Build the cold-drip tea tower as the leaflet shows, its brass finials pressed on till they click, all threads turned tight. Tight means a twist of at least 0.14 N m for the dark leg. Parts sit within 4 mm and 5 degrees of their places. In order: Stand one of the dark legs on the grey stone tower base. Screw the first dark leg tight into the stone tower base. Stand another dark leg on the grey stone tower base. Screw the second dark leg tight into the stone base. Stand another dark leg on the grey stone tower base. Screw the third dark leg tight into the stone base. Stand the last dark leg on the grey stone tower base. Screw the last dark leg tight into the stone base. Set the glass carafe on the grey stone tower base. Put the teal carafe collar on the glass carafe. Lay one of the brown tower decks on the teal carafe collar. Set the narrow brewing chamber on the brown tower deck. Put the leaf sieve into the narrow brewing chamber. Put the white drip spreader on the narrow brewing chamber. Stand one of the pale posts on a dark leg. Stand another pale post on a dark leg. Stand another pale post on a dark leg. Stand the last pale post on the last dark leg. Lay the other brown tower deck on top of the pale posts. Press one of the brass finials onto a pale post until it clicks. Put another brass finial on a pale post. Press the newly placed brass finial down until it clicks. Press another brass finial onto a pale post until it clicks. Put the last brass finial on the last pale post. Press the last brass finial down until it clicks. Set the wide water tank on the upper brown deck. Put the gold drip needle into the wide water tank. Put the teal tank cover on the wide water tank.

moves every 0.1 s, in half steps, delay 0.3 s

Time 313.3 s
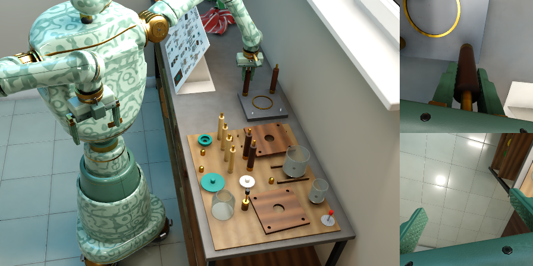C545 R436709461500600499579501562110e365668459 L560799644500600500400500504025e517686650

L500500500502608498500
L500500500502608498500
L500500500500608498500
L500500500500606498500e486514518
L500500500500606498500
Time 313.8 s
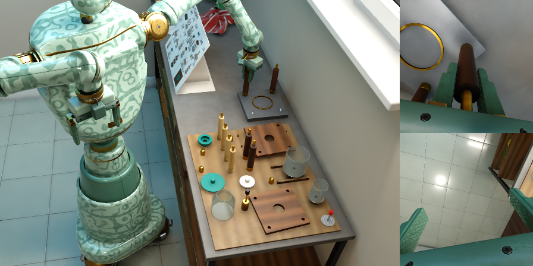C545 R436709461500600499579501562110e365668459 L560799644500600500446500584025e515689654

L500500500500608498500
L500500502500608498500
L500500502500608498500
L500500502502608498500
L500500502502606498500
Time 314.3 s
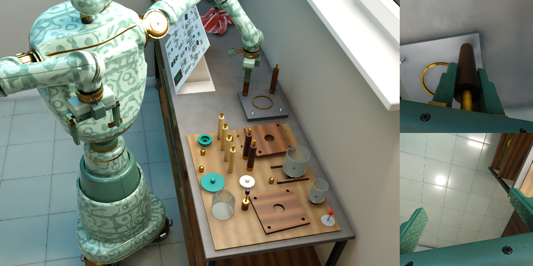C545 R436709461500600499579501562110e365668459 L560799644500600500539500592025e512692657

L500500502502606498500
L500500502502608498500e488514514
L501500504502608498500
L501500504502608498500
L503500504502608498500
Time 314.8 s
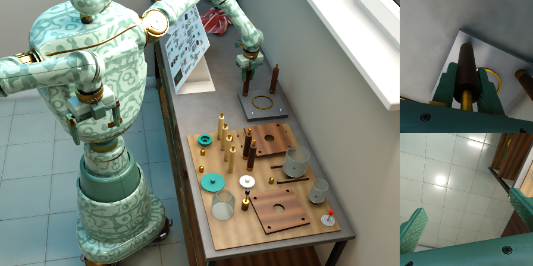C545 R436709461500600499579501562110e365668459 L560799644500600500598500520025e510695660

L503500504502608498500
L503500504501608496500
L503500504501602496500e491514509
L503500504500588498500
L502500502500572498500
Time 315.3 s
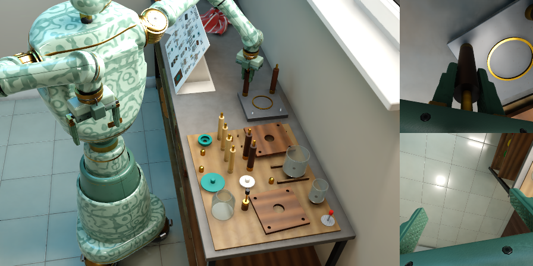C545 R436709461500600499579501562110e365668459 L560800644500600500572500430025e508698662

L502500502500564498500
L502500502500558498500
L502500502500536498500
hold
hold
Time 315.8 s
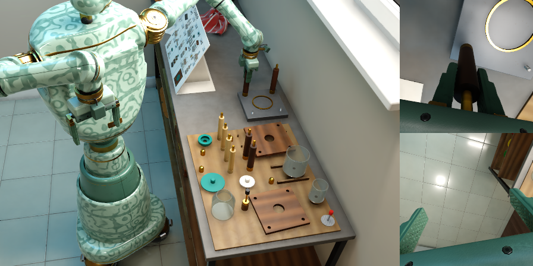C545 R436709461500600499579501562110e365668459 L560800644500600500514500401025e506700663

L500500500500500500500
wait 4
L500500502500500500521
hold
L500500500
hold
